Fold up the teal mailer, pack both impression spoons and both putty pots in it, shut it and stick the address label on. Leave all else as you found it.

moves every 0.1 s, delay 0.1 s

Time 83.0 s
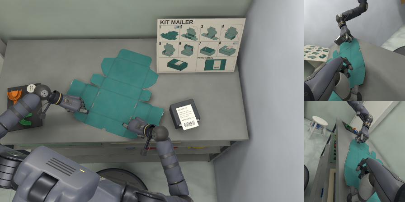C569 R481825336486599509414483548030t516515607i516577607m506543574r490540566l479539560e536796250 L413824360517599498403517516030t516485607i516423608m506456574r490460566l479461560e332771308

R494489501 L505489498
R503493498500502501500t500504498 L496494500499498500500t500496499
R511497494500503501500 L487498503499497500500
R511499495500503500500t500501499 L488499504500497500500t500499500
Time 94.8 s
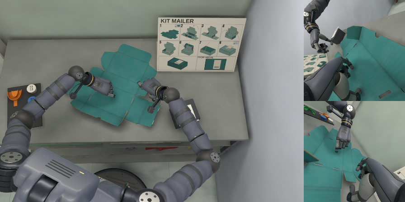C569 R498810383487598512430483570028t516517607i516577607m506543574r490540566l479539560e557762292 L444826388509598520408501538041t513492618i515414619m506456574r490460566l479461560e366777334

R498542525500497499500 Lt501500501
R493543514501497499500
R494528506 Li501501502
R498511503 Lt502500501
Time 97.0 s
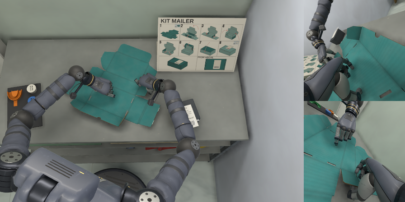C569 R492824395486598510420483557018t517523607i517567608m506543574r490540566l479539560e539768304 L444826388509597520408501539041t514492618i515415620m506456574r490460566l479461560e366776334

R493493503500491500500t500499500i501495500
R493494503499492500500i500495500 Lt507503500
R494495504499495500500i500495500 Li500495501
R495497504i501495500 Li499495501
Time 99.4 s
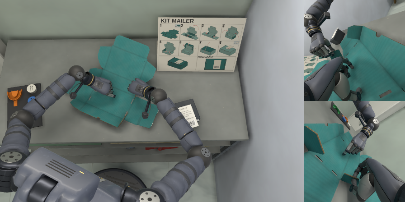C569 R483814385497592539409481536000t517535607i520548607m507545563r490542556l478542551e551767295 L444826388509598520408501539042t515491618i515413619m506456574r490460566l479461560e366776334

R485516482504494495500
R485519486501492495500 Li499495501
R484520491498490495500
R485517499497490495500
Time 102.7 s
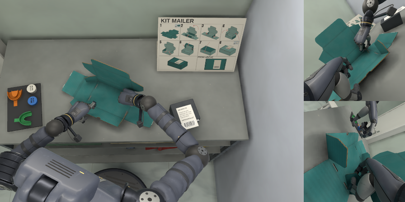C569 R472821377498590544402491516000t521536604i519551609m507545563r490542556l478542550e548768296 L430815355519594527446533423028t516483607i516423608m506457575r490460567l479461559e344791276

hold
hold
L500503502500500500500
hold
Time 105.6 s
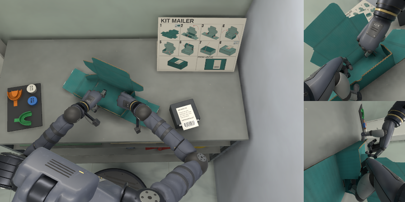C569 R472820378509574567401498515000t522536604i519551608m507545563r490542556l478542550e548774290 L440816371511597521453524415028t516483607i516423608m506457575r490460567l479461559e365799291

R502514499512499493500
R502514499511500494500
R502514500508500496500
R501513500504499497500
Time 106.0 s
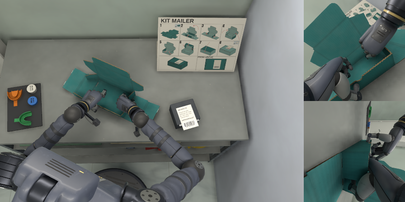C569 R473820379514561578401503515000t522536604i519551609m507545563r490542556l478542550e546781283 L440816371512597521452524415028t516483606i516423608m506457575r490460567l479461559e365799291

L500501502
L499502498
L497503495
L498502496
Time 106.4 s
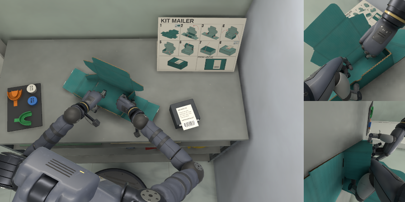C569 R473820379515557581401504515000t522536604i519551609m507545563r490542556l478542550e545782282 L440816370512597521452524415027t516482606i516423608m506457575r490460567l479461559e365799291

Lt500501500
hold
hold
Lt500501500
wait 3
L499502506500502500500
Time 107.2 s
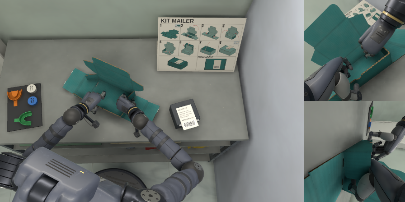C569 R473820379515557580401504515000t522536604i519551609m507545563r490542556l478542550e545782282 L440816369512597521453524415028t516483606i516423608m506457575r490460567l479461559e364799289

L499502510500504500500
L500500511
L502499509
L503499508
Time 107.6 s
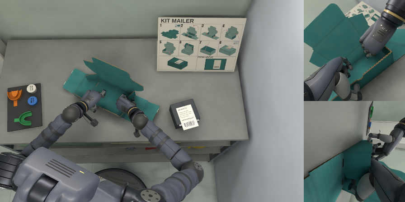C569 R473820379515557580401504515000t522536604i519551609m507545563r490542556l478542550e545782282 L439816371512597521450524417029t517483607i516423608m506457575r490460567l479461559e362798292

L503500508
L502500506t498499500
hold
Lt498498499
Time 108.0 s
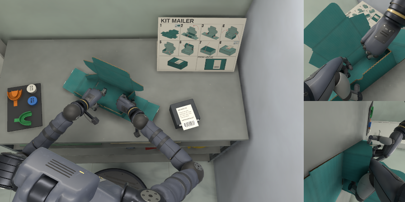C569 R473820379515557581401504515000t522536604i519551609m507545563r490542556l478542550e545782282 L440816373512597521450524417029t517484607i516423608m506457575r490460567l479461559e364798294

hold
hold
L501500505
R502513500500500499500 L502500507500501500500t498498499
R502513500502500498500
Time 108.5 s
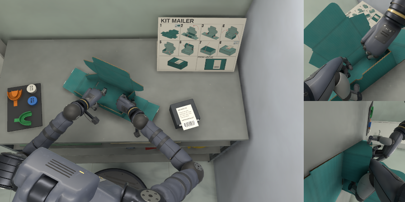C569 R473820379515557581401504515000t522536604i519552609m507545563r490542556l478542550e545782282 L440816374512597521450524417029t516484607i516423608m506457575r490460567l479461559e364798294

R502513499505500496500
R501513499506500495500 Lt499498499
R501513499506499496500
R502514499504499497500
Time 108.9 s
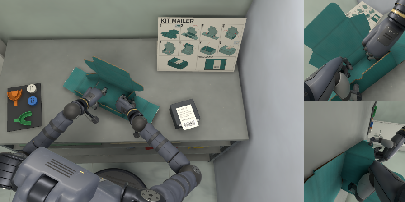C569 R472820379517551584402507516000t522536604i519551609m507545563r490542556l478542550e543785279 L441816374512597521449524417029t515483607i516423608m506457575r490460567l479461559e364798295

hold
R502514499
Lt500498499
hold
L499501501t500498498
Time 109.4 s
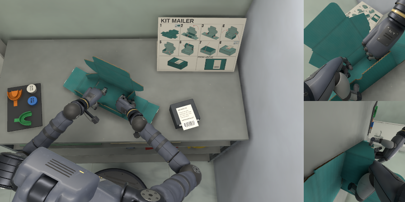C569 R473820379517551584402507516000t522536604i519551609m507545563r490542556l478542550e543785279 L441816374512597521449524417028t516483607i516423608m506457575r490460567l479461559e364798295

L497501499500501500500
L496499496
L493494495499502500500
L479485499499506500500t500502501
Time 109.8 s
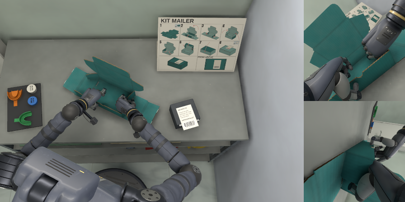C569 R472820379518551584402507516000t522536604i519551609m507545563r490542556l478542550e543785279 L439815372513597521448524418026t516481606i516423608m506457575r490460567l479461559e362798294

L465477505499511499500
L459477517497513497500
L460482530493513495500
L465488542491511493500
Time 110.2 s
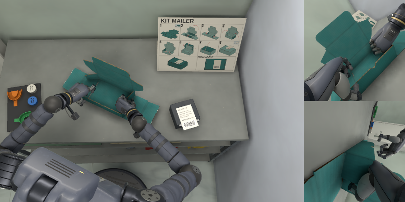C569 R472820379517551584402508516000t522536605i519551609m507545563r490542556l478542550e543785279 L425806376518597515436523426028t516483607i516423608m506457575r490460567l479461559e346788298

L469493549490510492500
L470495551489510492500e504483535
L473495548490509492500
L485497529494506494500
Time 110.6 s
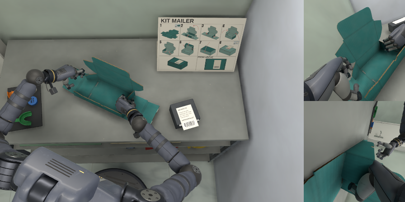C569 R472820379517551584402507516000t522536605i519551609m507545563r490542556l478542550e543785279 L411803395530595497428520434028t516483607i516423608m506457575r490460567l479461559e339776313

L496500511
hold
hold
hold
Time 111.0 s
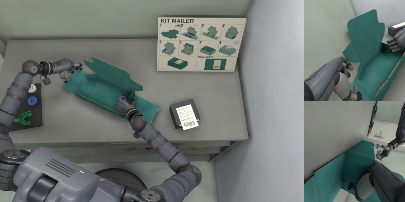C569 R472820379517551584402507516000t522536605i519551609m507545563r490542556l478542550e543785279 L409802400533594493426521436028t516483607i516423608m506457575r490460567l479461559e342774319

hold
hold
L501501501
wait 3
Lt505499501i500497502
Lt528485504i500481507m499500515r500501506l500500501
Lt546465497i502460505m498471545r498493531l500501514
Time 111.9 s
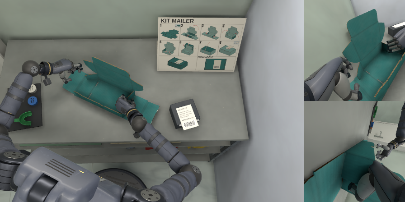C569 R472820379517551584402507516000t522536604i519551609m507545563r490542556l478542550e543785279 L409802399533594493427521435028t517482607i516422608m506457575r490460567l479461559e342774318

Lt546446482i505446490m498418543r494452552l492479540
Lt522439469i509461487m499400511r491408531l483435536
Lt494447470i505478486m500428484r491409497l481424511
Lt485468480i504492493r500446477l488443484
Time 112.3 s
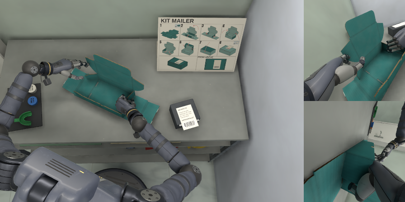C569 R472820379517551584402508516000t522536605i519551609m507545563r490542556l478542550e543785279 L409802399533594493426521435040t573429593i521367606m504380624r482411622l471436602e342774318

Lt493489492i500502502m500492493l498481489
Lt496506505i495524519m500519510r503504503l500495496
Lt493521513i492555528m500566511r503545521l501514510
L501502502499500500500t481535513i494575520m502593478r506588503l510557510
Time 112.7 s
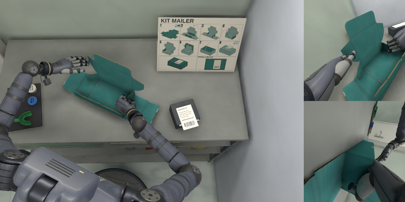C569 R472820378517551584402508516000t522536605i519551609m507545563r490542556l478542550e543785279 L409802399533594493427521435014t559402579i520375614m504370619r483364605l460382590e342774318

Lt471543502i499566505m502571453r506585463l517576482
Lt471536494i501537497m503530457r504549447l514556462
Lt481523494i501514497m501505481l510519466
Li501504499m500501494
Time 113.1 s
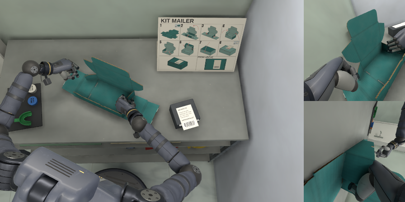C569 R472820378517551585402507516000t522536605i519551609m507545563r490542556l478542550e543785279 L409802399533594493427521435000t528450584i516447626m506456578r489459572l477461570e342774319

Lr500500497l501501494
L503506508498495499500t499501499i500502499l500500496
L506515519495486497500t499501499
L509522527493480496500
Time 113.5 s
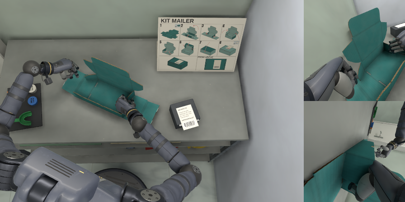C569 R472820378517551585401507516000t522536605i519551609m507545563r490542556l478542550e543785279 L410804401535594493431520431000t522455581i517452624m506457575r490460566l478462561e343775319

L510524530492479496500i500501500
L510523530493478496500i500502500
L509524530493478496500i500501500
L513520518494483497500i500499500
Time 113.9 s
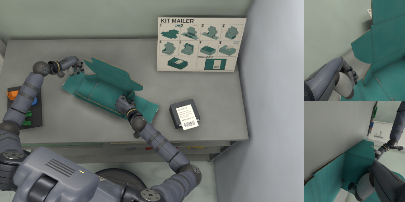C569 R472820378517551585401507516000t522536605i519551609m507545563r490542556l478542550e543785279 L414812412542591494453515413000t521456581i517453624m506457575r490460566l478461560e351779322

R503514500 L521513498497491499500
L520507480502495500500
L511504469506493499500i500498501
L506503468508492498500i500498501
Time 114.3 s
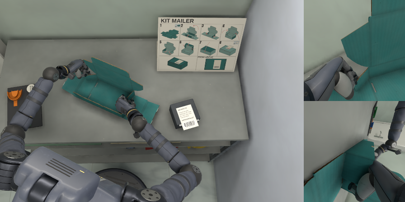C569 R472820378517551585401507516000t522536604i519551609m507545563r490542556l478542550e543785279 L421818412545589497469513406000t521456580i518454624m506457575r490460566l478461560e356783320

L511503471508493498500
L518502477508493498500
L522502484507493498500i499500500
L526502489506494498500i500502499
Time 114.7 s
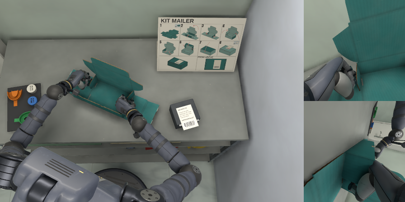C569 R472820378517551585401508515000t522536605i519551609m507545563r490542556l478542550e543785279 L426818399547587516482527405000t521456580i517449625m506457575r490460566l478461560e354791304

L529502494507495499500i500504499
L527502501509494499500i500503499
L525502507510494499500
L516502507i500501500
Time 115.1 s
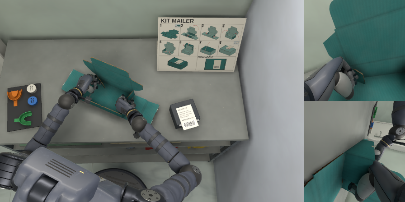C569 R472820378517551585402507516000t522536605i519551609m507545563r490542556l478542550e543785279 L437818397547583530491538408000t521456580i517453624m506457575r490460566l478461560e367799295

L500502501499501500500
L484501498493504501500i500499500m500499500
L473501500489506501500
L472498505490507501500
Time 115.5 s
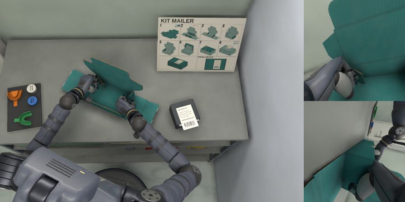C569 R472820378517551584402507516000t522536605i519551609m507545563r490542556l478542550e543785279 L435818397547584527489536407000t521456580i518455624m506456574r490460566l478461560e368800294

L476495509492507501500
L483486511494505501500i500498501
L489473510496504501500
L490471500497508503500
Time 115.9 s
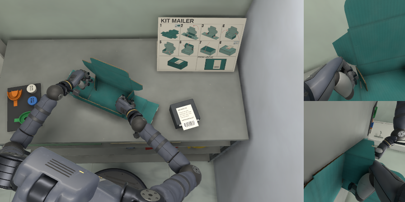C569 R472820378517551584401507516000t522536605i519551609m507545563r490542556l478542550e543785279 L425813399548587514481526405000t521456580i518454624m506456574r490460566l478461560e354791303

L487478483497516505500i499498501
L480488471499521505500
L473496467502520504500
L468503468507517501500i500499500
